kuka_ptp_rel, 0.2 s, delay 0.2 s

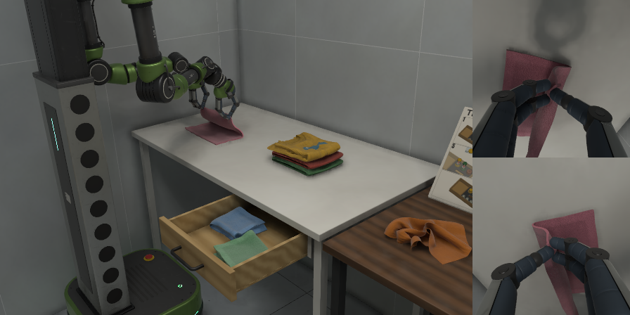R joints -29 -1 95 -35 -59 -126, 511 -49 887, 15 2 -99, -96 25 -14, 0, tips 0 -5 141, 12 7 144, -12 7 145. L joints -8 -6 99 -13 -46 -158, 525 173 882, 15 -4 -99, 98 14 15, 0, tips 0 7 142, 12 -9 145, -12 -8 145. Torso joints 744. Base. Camera -599 -1566 1479, 55 74 -38, 79 -61 -5

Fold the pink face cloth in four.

R: PTP_REL {A1 -1.87, A2 -2.03, A3 -1.09, A4 -3.28, A5 1.79, A6 5.00}
L: PTP_REL {A1 -0.30, A2 -2.14, A3 -1.02, A4 -1.71, A5 3.94, A6 2.29}
